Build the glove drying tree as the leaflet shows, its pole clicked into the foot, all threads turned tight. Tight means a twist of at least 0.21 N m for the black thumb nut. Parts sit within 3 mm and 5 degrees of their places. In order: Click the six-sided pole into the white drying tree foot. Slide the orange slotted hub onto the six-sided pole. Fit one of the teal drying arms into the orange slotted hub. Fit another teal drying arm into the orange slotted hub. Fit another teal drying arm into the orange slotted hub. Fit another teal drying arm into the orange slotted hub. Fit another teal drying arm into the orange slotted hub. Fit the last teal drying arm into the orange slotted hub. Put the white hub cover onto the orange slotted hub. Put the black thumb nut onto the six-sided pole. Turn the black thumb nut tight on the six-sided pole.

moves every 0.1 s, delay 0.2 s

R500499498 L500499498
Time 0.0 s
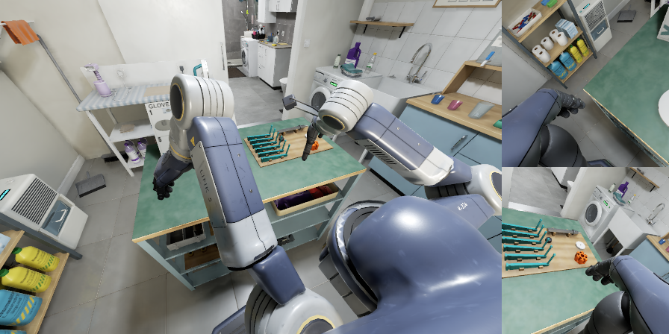C544 R547576359493598517540487591096t515488623i521606624m504606625r487607622l472604602e606563300 L464576318516597517599484501096t515512623i521394624m504394625r487393622l472396602e512566252

hold
Ri501500500r500489501l500498501
Ri502500500m501500500r500458494l502476507 L499500499
R499499499m502500500r502436467l506446496
Rm502500500r503448447l507438468
Ri501500500r502475456l504461454
Rl502488462
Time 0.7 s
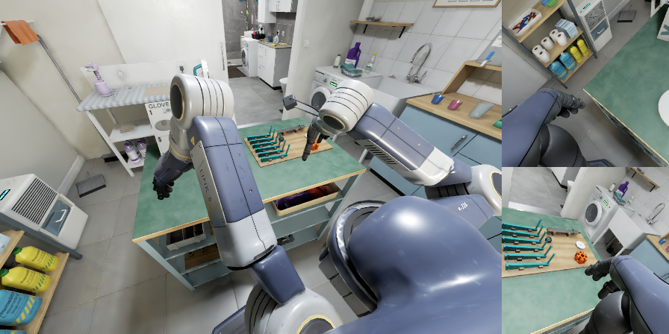C544 R547576359493598517540487591096t515488623i523605624m505606625r488564614l474578609e606563301 L464576318516597517599484501096t515512623i521394624m504394625r487393622l472396602e512566253

Rl500500484
Rr500501495l501500495
R500497498 L500497498
R500490498e500492499 L500490498e500491500
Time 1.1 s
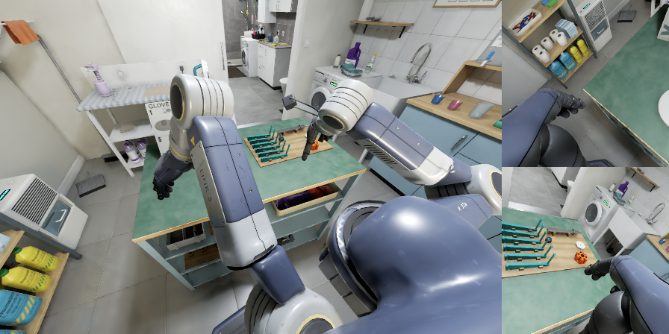C544 R547576359493598517540487591096t515488623i524605624m506606625r490539571l479539562e606563301 L464576318516597517599484501096t515512623i521394624m504394625r487393622l472396602e512566253

R499482498l500501499e500483499 L499482498e500482500
R499476498e500477500 L499477498e500477500
R499473498e500477501 L499474498e499476502
R500474499e500478501 L500474499e499476502
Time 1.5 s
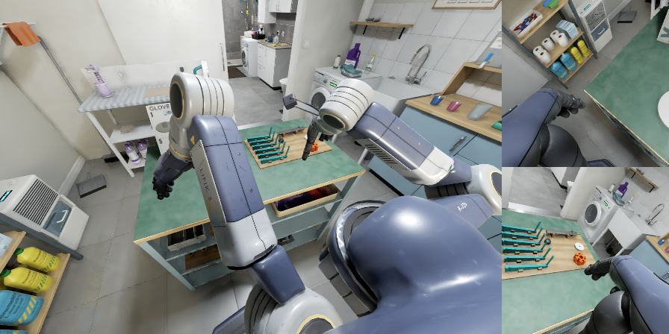C544 R547576359493598517540487591096t515488623i524605624m506606625r490540567l479539560e606563300 L464575318516597517599484501096t515512623i521394624m504394625r487393622l472396602e512566252

R500478499e500481500 L500478499e500480500
R499481498e500482499 L500481498e500481500
R499483498e501482498 L499483498e500482499
R499488498e501487498 L499489498e501487498
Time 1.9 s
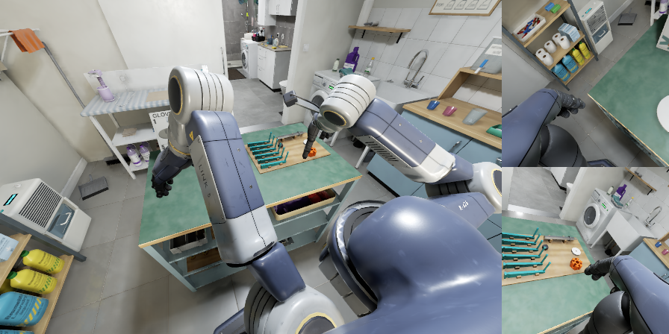C544 R547575359493598517540487591096t515488623i524605624m506606625r490540566l479539560e606562301 L464574318516597517599484501096t515512623i521394624m504394625r487393622l472396602e512565253

hold
hold
R500499499 L500499499
hold
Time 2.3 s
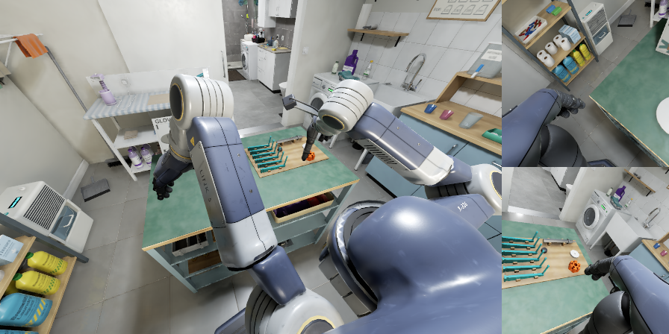C543 R547576359493598517540487591096t515488623i524605624m506606625r490540566l479539560e606563301 L464576318516597517599484500096t515512623i521394624m504394625r487393622l472396602e512566252

hold
R504498504501499501500t500507501i500490501m500493500 L489500495502504501500e503499495
R509497512503497502500t500512501i500485501m500488500 L477502491503508503500e504502493
R517496524505493503500t500512501i500486500m500488500 L463504487505514505500
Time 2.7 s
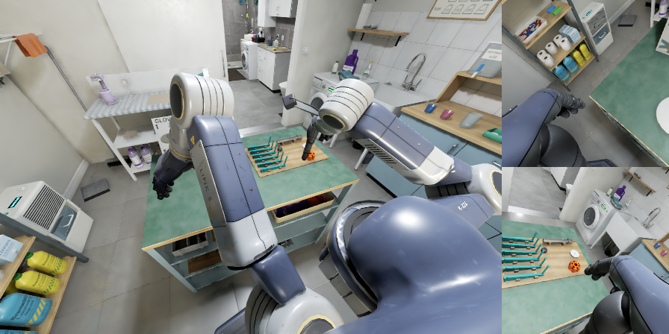C544 R547576359493598517540487591096t515488623i524605624m506606625r490540566l479539560e606563301 L464575318516597517599484501096t515512623i521394624m504394625r487393622l472396602e512566252

R524494535506490504500t500513500i500489500m500488500 L451506484507519506500
R529493542507489505500t500513500i500488500m500488500e502523486 L443507483508521506500e496506506
R531494544508489506500t500513500i500487500m500488500e500521490 L441507482509522506500e492497513
R531494543508489506500t500513500i500488500m500488500e497518497 L440507481510522506500e486488523
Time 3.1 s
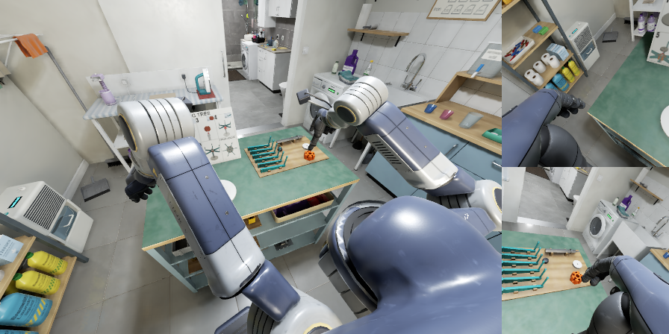C543 R554575370486597522532484593074t515501624i524589625m506593625r490540566l479539560e608570296 L449577314514597521597490480096t515512623i521394624m504394625r487393622l472396602e513569251

R528494540507490506500t500511500i500494500m500488500e495514504 L440507481510522505500
R520495529506493505500t500509500i500495500m500490500e495509506 L440508481510522504500
R512497517504496503500t500502500i500496500m500495500e497505504 L440508481511522503500
R504497507t500502500i500497500m500497500 L442507481511521503500e421463551
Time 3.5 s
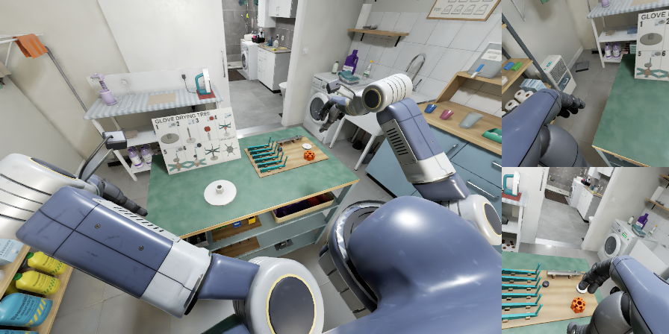C544 R566573390474593528518477596044t515517624i524574625m506577625r490540566l479539560e607577294 L423581307515594529585502448096t515512623i521394624m504394625r487393622l472396602e506563262

R500497501t500502500 L444506482510520502500e412461539
R499498498501500500500t500499500 L447505483510519501500e405467524
Rt500503500i500498500m500498500 L448505483510519501500e402482511
Rt500501500i500499500m501500500 L446506482510519500500e402489498
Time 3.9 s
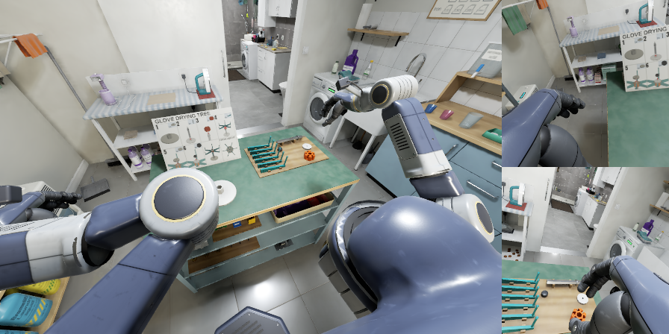C544 R570572395470591529515474595035t515521624i524571625m506571625r490540566l479539560e606578295 L399585300523590537564515425096t515512623i521394624m504394625r487393622l472396602e472546283

Ri500501500 L444508482510520498500e403484482
Ri500501500m500501500 L448507483509518498500e415482470
L461503486507513499500e441491473
R501499498 L477501491504507500500e466501483
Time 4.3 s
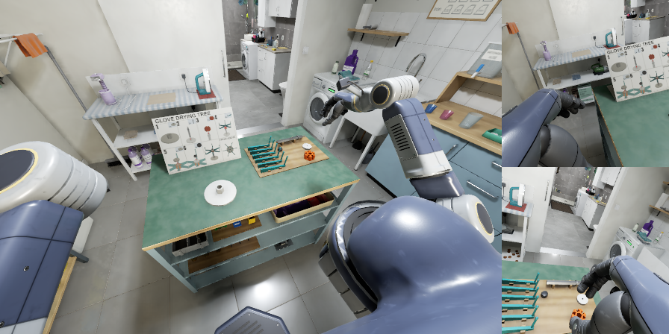C544 R570572395470591530515474595033t515523624i524570625m507571625r490540566l479539560e606578295 L376587294536583542539527412096t515512623i521394624m504394625r487393622l472396602e429539282

L491501496502503500500
L499500498500500500500
hold
hold
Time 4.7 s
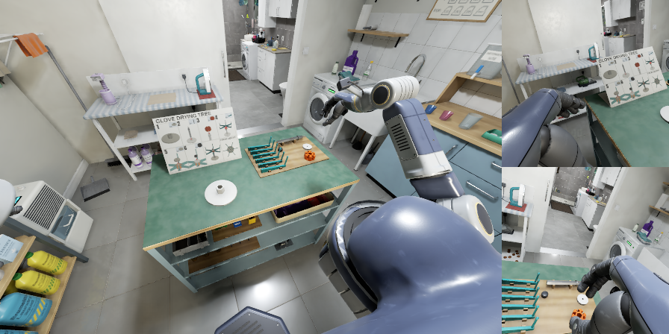C543 R570572395470591530515473595033t515523624i524571625m506571625r490540566l479539560e607578295 L365589290543580542527533410096t515512623i521394624m504394625r487393622l472396602e412537274

hold
hold
R499498497 L499500497
R499497496 L499499497
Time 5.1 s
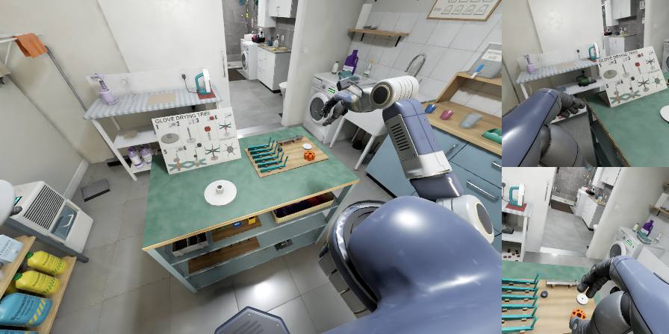C544 R570572395470591530515474595033t515523624i524571625m506571625r490540566l479539560e607578295 L365588290543580542528532410096t515512623i521394624m504394625r487393622l472396602e412537274

hold
hold
R499499499
hold
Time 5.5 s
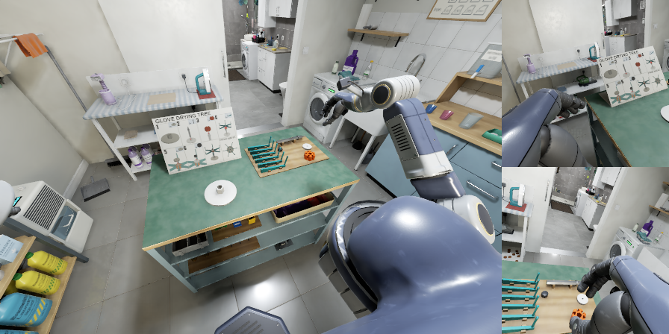C544 R570571394470591530515474595033t515523624i524571625m506571625r490540566l479539560e607578295 L365588290543580542528532410096t515512623i521394624m504394625r487393622l472396602e412537274

B500499501
B500494503
B499487507
B499480512
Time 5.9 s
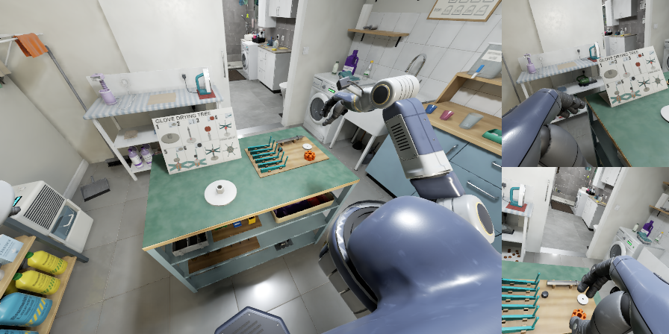C544 R570571394470591530515474595033t515523624i524571625m506571625r490540566l479539560e607578295 L365588290543580542528532410096t515512623i521394624m504394625r487393622l472396602e412537274

B499473516
B499466519
B498460522
B499455525
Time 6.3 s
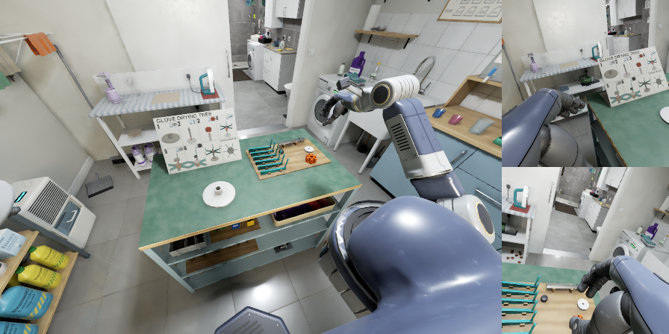C543 R570571395470591530515473595033t515523624i524571625m506571625r490540566l479539560e606578294 L365589290543580542528533410096t515512623i521394624m504394625r487393622l472396602e411537274

B499451528
B499447531
B498442533
L501500499 B498439535
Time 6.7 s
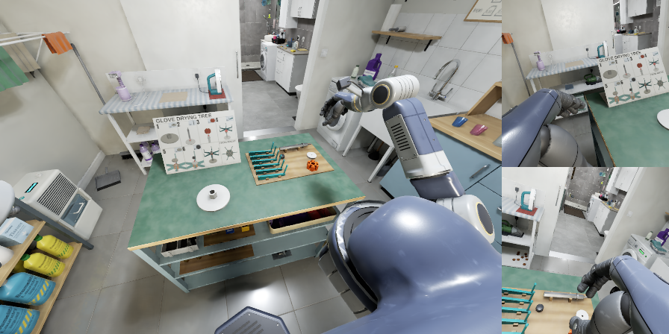C543 R570571395470591530515474595033t515523624i524571625m506571625r490540566l479539560e605578293 L365588290543580542528533410096t515512623i521394624m504394625r487393622l472396602e410537274

B499437536
B499436536
B499435537
B499436537
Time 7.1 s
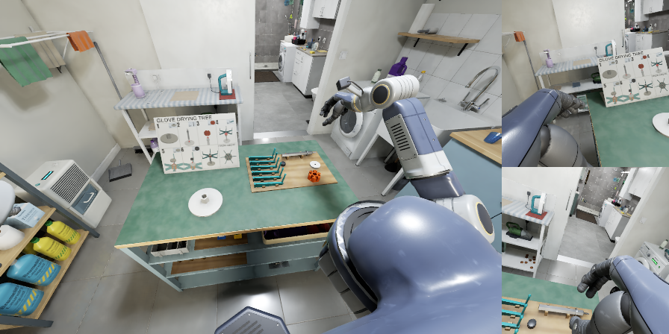C543 R570571395470591530515474595033t515523624i524571625m506571625r490540566l479539560e604578292 L365588290543580542528533410096t515512623i521394624m504394625r487393622l472396602e409537274

B499437536
B498439535
B498441534
B499445532
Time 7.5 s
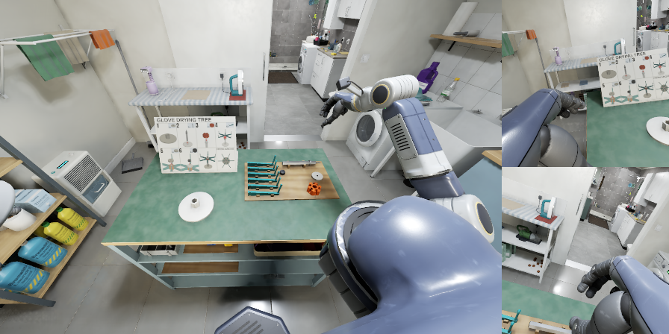C544 R570572395470591530515474595033t515523624i524571625m506571625r490540566l479539560e604578292 L365589290543580542528532410096t515512623i521394624m504394625r487393622l472396602e409537274

B499449529
B499453527
B498458524
B499465520
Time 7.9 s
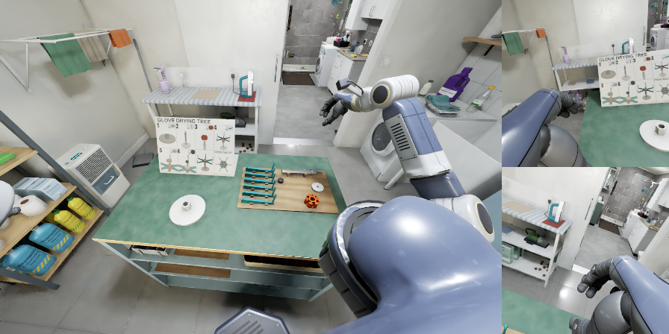C544 R570572394470591530515474595033t515523624i524571625m506571625r490540566l479539560e604578293 L364588290543580542528532410096t515512623i521394624m504394625r487393622l472396602e409537274

B499471516
B499477513
B499484509
B500492505
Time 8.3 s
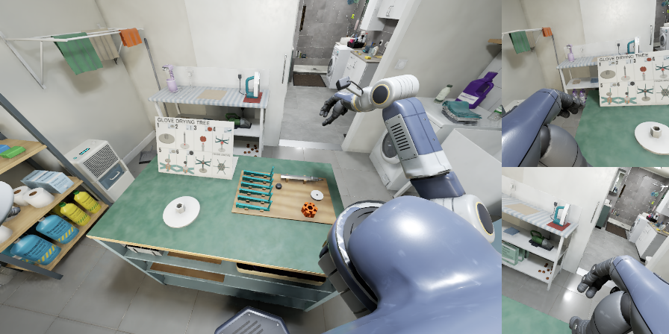C544 R569572394470591530515474595033t515523624i524571625m506571625r490540566l479539560e605578294 L364588289543580542528532410096t515512623i521394624m504394625r487393622l472396602e410537273

hold
hold
hold
hold
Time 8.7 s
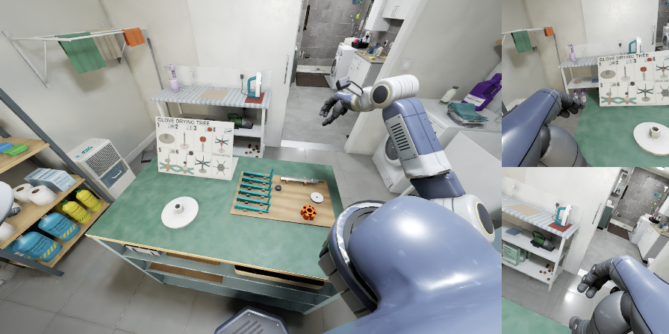C544 R569572394470591530515474595033t515523624i524571625m506571625r490540566l479539560e606578295 L364589289543580542528532410096t515512623i521394624m504394625r487393622l472396602e411537274

hold
hold
hold
hold
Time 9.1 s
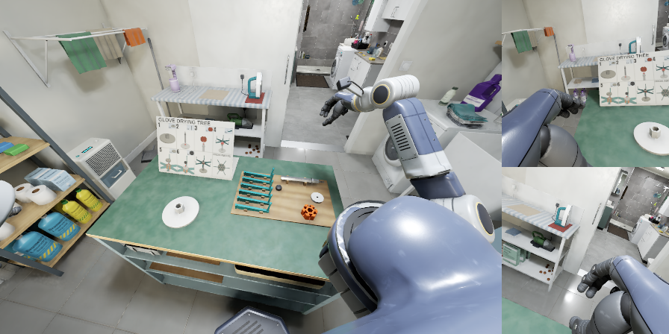C544 R570571394470591530515474595033t515523624i524571625m506571625r490540566l479539560e607578295 L365588290543580542528532410096t515512623i521394624m504394625r487393622l472396602e412537274

hold
Re497504504
Re491514510
Re486521514
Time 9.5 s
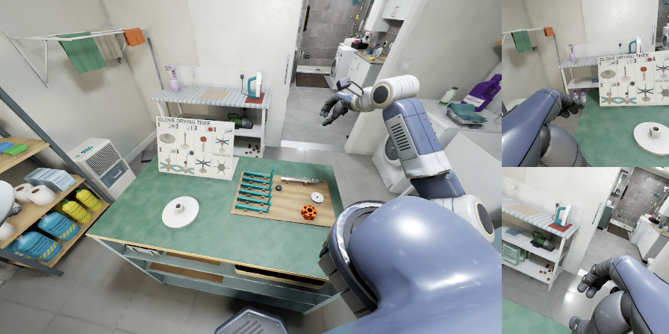C544 R570571394470591530515474595033t515523624i524571625m506571625r490540566l479539560e607578295 L365589290543580542528532410096t515512623i521394624m504394625r487393622l472396602e412537274

Re483522516
Re482520517
Re485515513
hold
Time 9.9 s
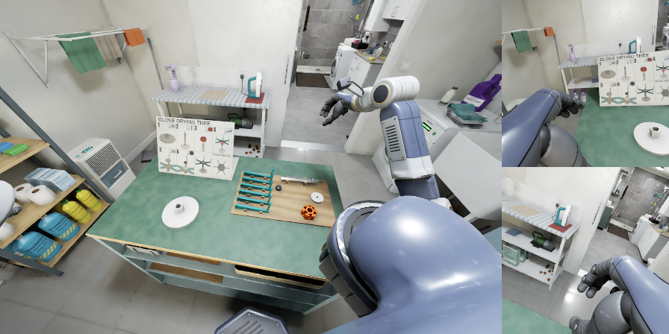C544 R570571394470591530515474595033t515523624i524571625m506571625r490540566l479539560e601586300 L365588290543580542528532410096t515512623i521394624m504394625r487393622l472396602e412537274

hold
hold
R500506499498500500500
R500516501495500501500
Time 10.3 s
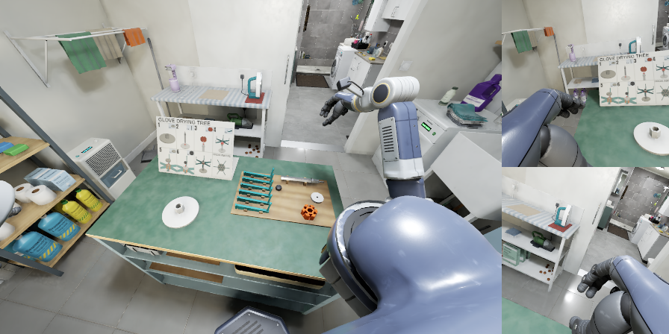C544 R570572394470591530515474595033t515523624i524571625m506571625r490540566l479539560e598590303 L365589290543580542528532410096t515512623i521394624m504394625r487393622l472396602e412537274

R499532503490500502500
R499545504486500502500
R500553505484500502500
R500556506484500503500
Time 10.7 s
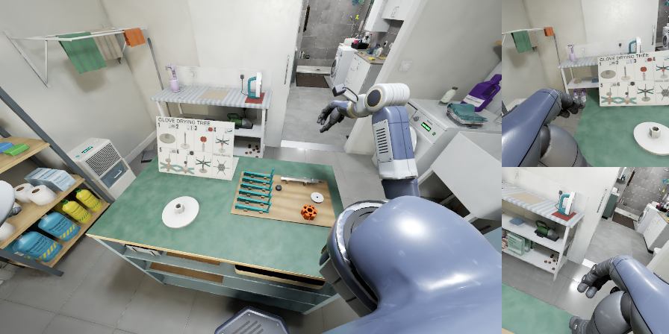C544 R570582395468593520516485598033t515523624i524571625m506571625r490540566l479539560e597591304 L365589290543580542528532410096t515512623i521394624m504394625r487393622l472396602e412537274

R500557505484500503500e492506506
R500556505483500502500e492502508
R500556505483500502500e489501512
R499556505484500502500e487501515
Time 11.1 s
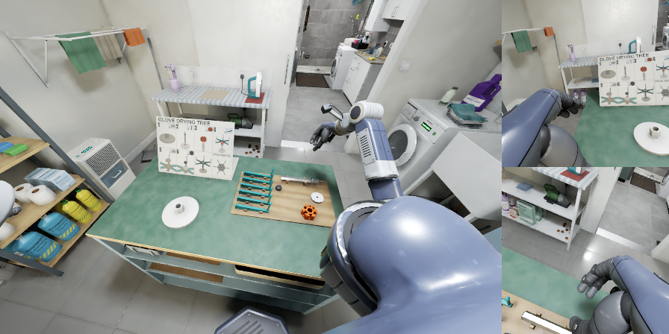C544 R570607397464593496515511598033t515523624i524571625m506571625r490540566l479539560e593595305 L365589290543580542528532410096t515512623i521394624m504394625r487393622l472396602e412537274

R499557505484500502500e485498518
R499556505484500502500
R499551503486500502500
R498544500489500502500
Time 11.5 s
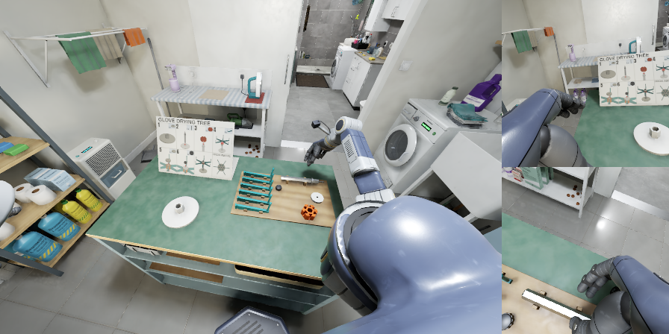C544 R569633399461587472514536592033t515523624i524571625m506571625r490540566l479539560e587595312 L365589290543580542528532410096t515512623i521394624m504394625r487393622l472396602e412537274

R497530498493501501500
R496516496
R498506497500500499500
hold
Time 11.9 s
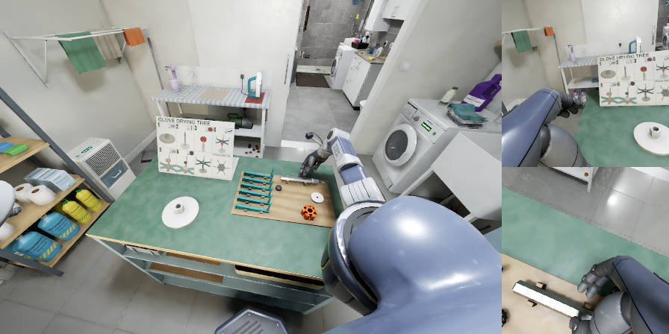C544 R568649399458581459513550586033t515523624i524571625m506571625r490540566l479539560e579593319 L365589289543580542528532410096t515512623i521394624m504394625r487393622l472396602e412537274

hold
hold
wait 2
R500499498
R501499499
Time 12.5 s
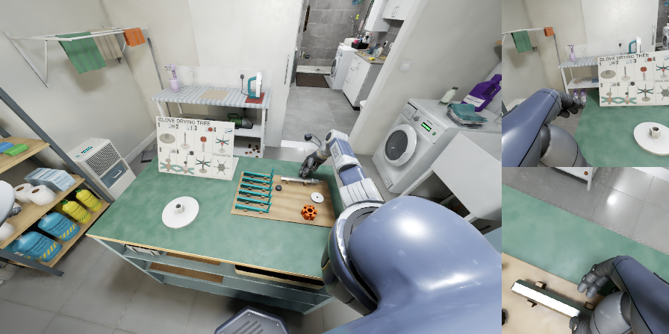C544 R568651399459581459513550586033t515523624i524571625m506571625r490540566l479539560e579594319 L365589290543580542528532410096t515512623i521394624m504394625r487393622l472396602e412537274

hold
R500499499
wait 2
R498502496
R496505495
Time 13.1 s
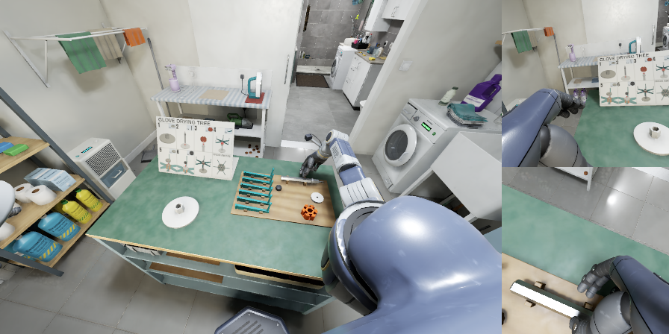C544 R568651399459581459513550586033t515523624i524571625m506571625r490540566l479539560e579594320 L365589290543580542528532410096t515512623i521394624m504394625r487393622l472396602e412537274

R495509493
R494511492
R494510492
R495506495
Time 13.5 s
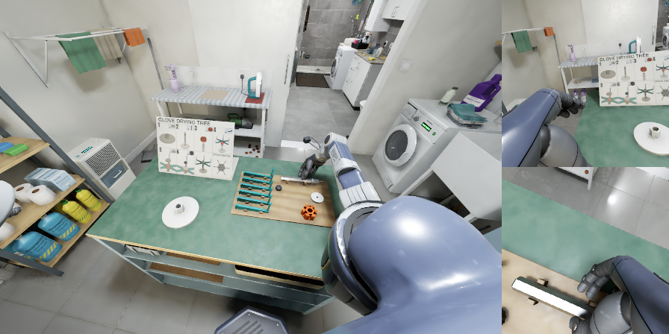C544 R567654397459581459513550586033t515523624i524571625m506571625r490540566l479539560e579596318 L365589290543580542528532410096t515512623i521394624m504394625r487393622l472396602e412537274

R498503497
hold
hold
Rt500505500i500495500m500495500
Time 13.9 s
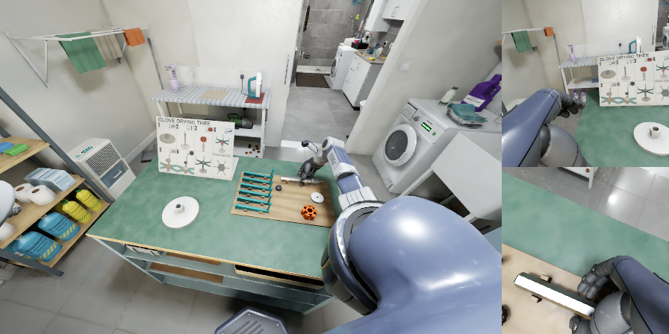C544 R565657396459582459513550586033t515523624i524571625m506571625r490540566l479539560e579599316 L365589290543580542528532410096t515512623i521394624m504394625r487393622l472396602e412537274

hold
Rt500505500i500495500m500495500
R499499498t500505500i500495500m500495500
Rt500504500i500495500m500495500
Rt500504500i500495500m500495500
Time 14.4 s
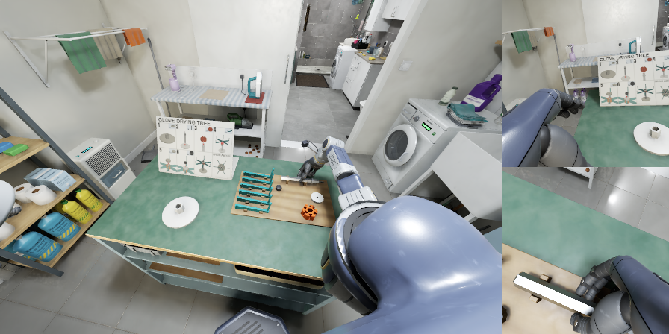C544 R565657396459581459513550586023t515528624i524566625m506566625r490540566l479539560e579599316 L365589290543580542528532410096t515512623i521394624m504394625r487393622l472396602e412537274

Rt500499500i500495500m500495500
Rt500504499i500498499m500498499
Rt501511497i499496498m500496498r500500498l500500498
Rt502519495i499494498m500495497r500500497
R500496499t502519494i499493498m500493497l501500497
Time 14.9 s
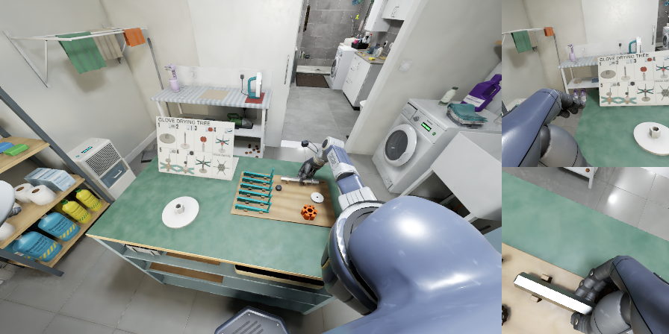C544 R565657396459581459513550586018t515528625i524561626m506561626r490540566l479539560e579599316 L365589290543580542528532410096t515512623i521394624m504394625r487393622l472396602e412537274

R500493499i499491497r500500497
R499485499m499491497r500500497l501501498
R496476498500499499500t501516495m499491496l501501498e506493501
R489466496500496497500r500500497l500500498e507491502
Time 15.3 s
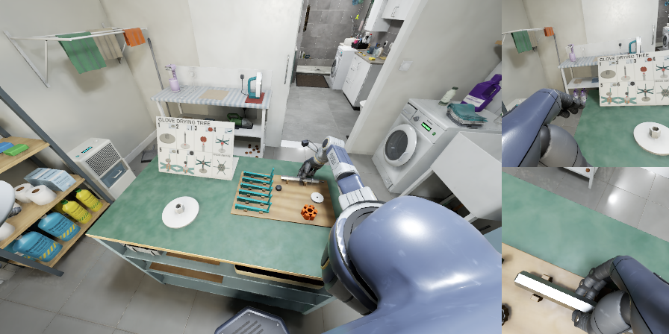C544 R565656396459581459513550586015t515532624i524562626m507562625r490540563l479539557e579599316 L365589290543580542528532410096t515512623i521394624m504394625r487393622l472396602e412537274

R479457493501491494500l500500498e505491503
R471452491502488491500e502489507
R466450490502486490500r500501497l500501498e499485511
R460456488502484489500e494485514
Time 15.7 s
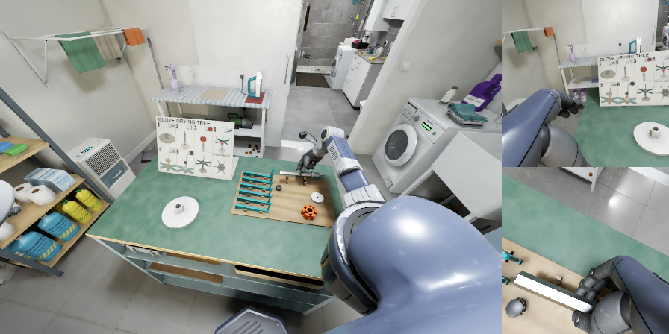C544 R560642394466584457510549587015t515531624i524561625m506561625r490540560l479540554e582596316 L365588290543580542528532410096t515512623i521394624m504394625r487393622l472396602e411537274

R453467486504481488500e490488515
R445480483506478486500r500501499l500501498e486491515
R439491480507475484500e481494516
R436497479509474484500e476496517
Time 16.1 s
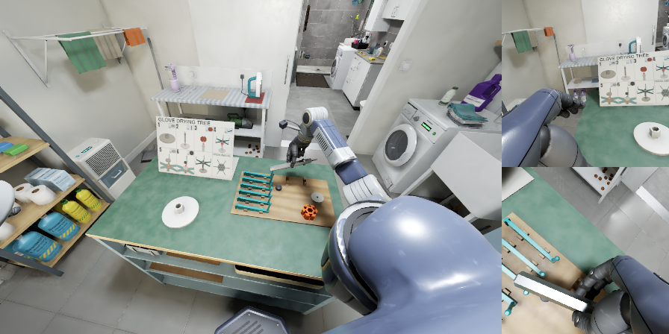C544 R544624390492590456496543590015t515531624i524561625m506561625r490541557l478541552e580591320 L365588290543580542528532410096t515512623i521394624m504394625r487393622l472396602e412537274

R436499478511474484500r500501499e473496517
R437499478512474485500e471494517
R438499477513474487500e468493516
R438500477514474489500e466493515
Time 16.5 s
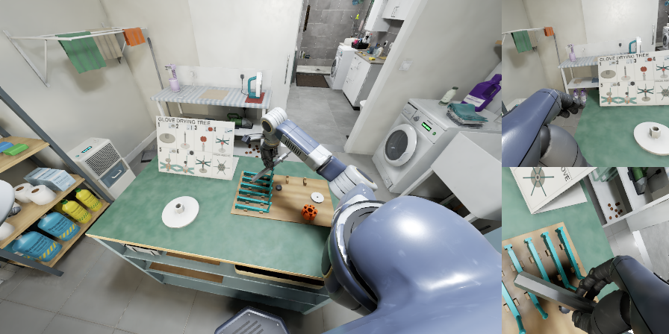C544 R518622382529592473471535589015t515531624i524561625m506561625r490542557l478542551e571589327 L365588290543580542528532410096t515512623i521394624m504394625r487393622l472396602e412537274

R439500477515474489500e463492514
R440500477516474490500e462492512
R441500477517473492500e462492509
R441501476518473494500t503517494r499501500
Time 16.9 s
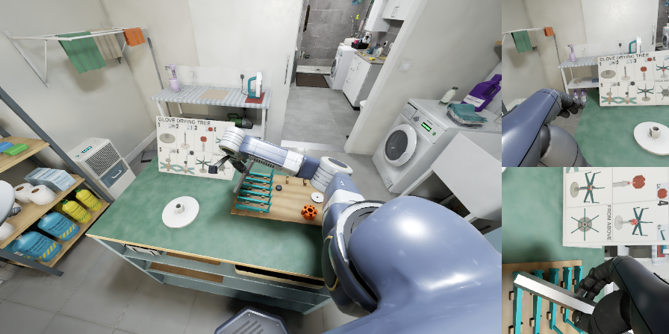C544 R492622374550586509443525578015t515531624i524561625m506561625r490542556l478542551e557586334 L365589289543580542528532410096t515512623i521394624m504394625r487393622l472396602e412537274

R442500476519474495500
R443501477519474496500e464495501
R444501478519474498500e467493500
R445502478519474499500
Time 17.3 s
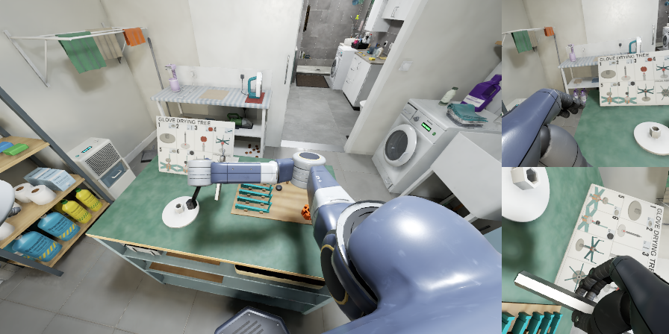C544 R465622365547572552418514555015t516531624i524561625m506561625r490543556l478542551e540583337 L365589289543580542528532410096t515512623i521394624m504394625r487393622l472396602e412537274

R445502479519474501500
R449503481518475502500
R455505483516477503500e481501495
R467507488511483503500e486501496
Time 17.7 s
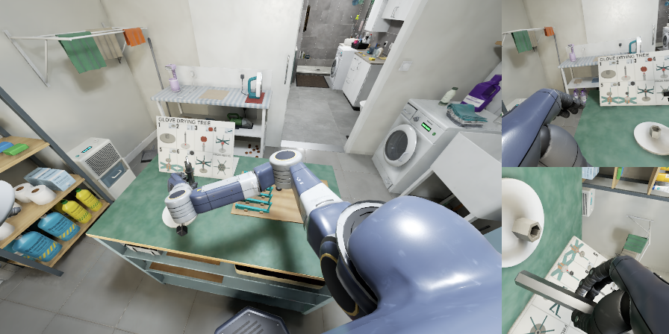C544 R439622357521550584403505522015t516531624i524561625m506561625r489543556l478542551e526582336 L365589289543580542528532410096t515512623i521394624m504394625r487393622l472396602e412537274

R483507494506491502500
R496506499502496501500
Rt501517495
R502500501500500501500
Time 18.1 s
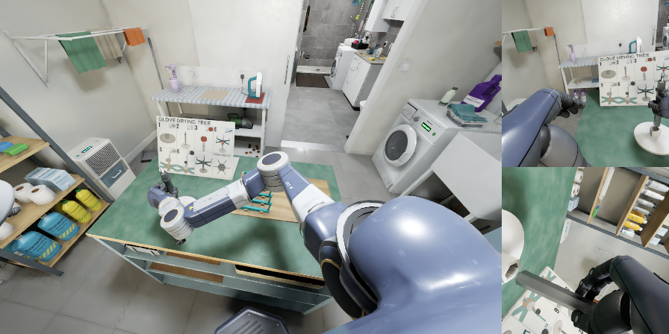C544 R423625352498535594400501497015t516531624i524561625m506561625r489543556l478542551e519582334 L365589290543580542528532410096t515512623i521394624m504394625r487393622l472396602e413537274

hold
hold
R501501499500499499500
R501503499500498498500
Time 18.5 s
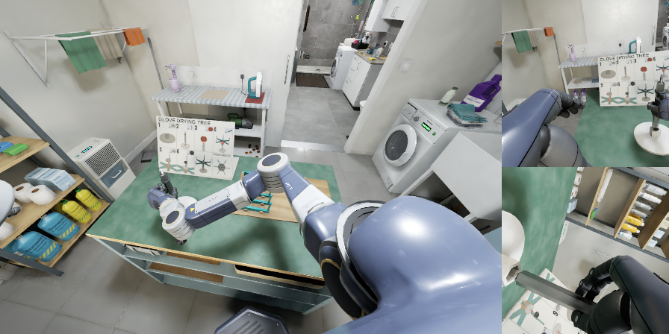C544 R422626352496534594400500496015t516531624i524561625m506561625r489543556l478542551e520583333 L365588289543580542528532410096t515512623i521394624m504394625r487393622l472396602e412537274

R501504499
R501505499
R501507499
R502508499
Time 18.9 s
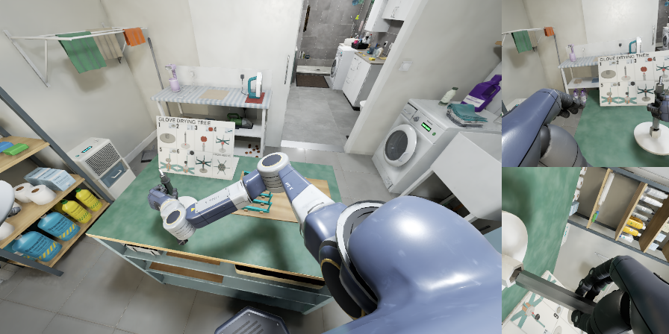C544 R422627352495534594400502494015t516531624i524561625m506561625r489543556l478542551e520583334 L365588290543580542528532410096t515512623i521394624m504394625r487393622l472396602e412537274

R501508499
R501507499
R501504499
hold
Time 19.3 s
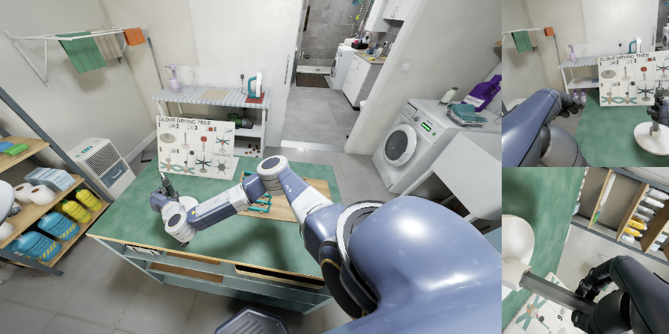C544 R422631352495534594400502494015t516531624i524561625m506561625r489543556l478542551e520585333 L365588290543580542528532410096t515512623i521394624m504394625r487393622l472396602e412537274

hold
R502499500
hold
R501501499t501525491i497487496m499488495l500500501
R501506499t502530488i497484494m499486493
R501510499m499485493
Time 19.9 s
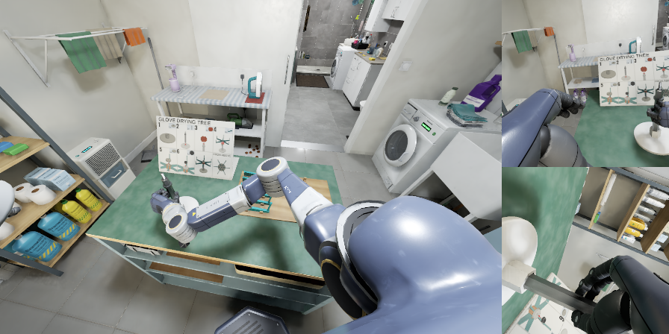C544 R422632352495534594400502494015t516531624i524561625m506561625r489543556l478542551e519586332 L365588289543580542528532410096t515512623i521394624m504394625r487393622l472396602e412537274

R502512500t503530487l501500500e497502498
R502512500e497502498
R501509499e498504497
R502511498
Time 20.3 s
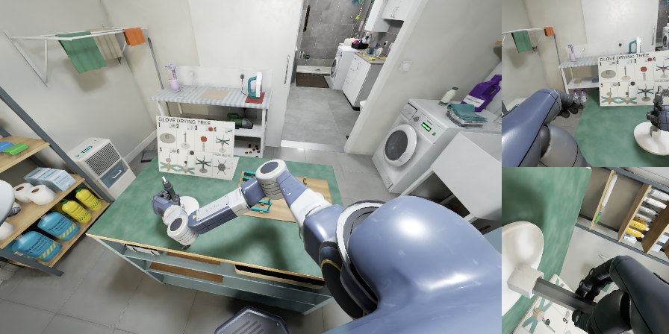C544 R422636352495534594400502494014t515532624i524561625m506561625r489543556l478542551e519588331 L365589290543580542528532410096t515512623i521394624m504394625r487393622l472396602e412537274

R502512499
R502513500
hold
R502508500
